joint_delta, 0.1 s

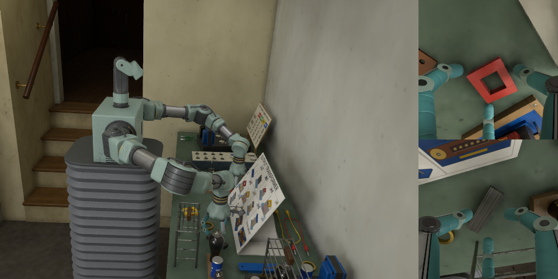R joints 95 53 -117 110 -118 79 -11, 451 -293 902, 0 0 -100, -70 -72 0, 54, tips 0 -35 146, 31 17 146, -31 17 146. L joints 85 23 -109 70 -110 81 -77, 586 157 865, 0 0 -100, -20 -98 0, 83, tips 0 49 146, 43 -25 146, -43 -24 146. Torso joints 418. Base. Camera 287 -1503 1779, 8 93 -36, 100 -5 8

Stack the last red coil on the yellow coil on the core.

R500500500500500500500499t500500500i500500500m500500500 L500501500503499500502490t500496500i496502500m504502500 B500500500
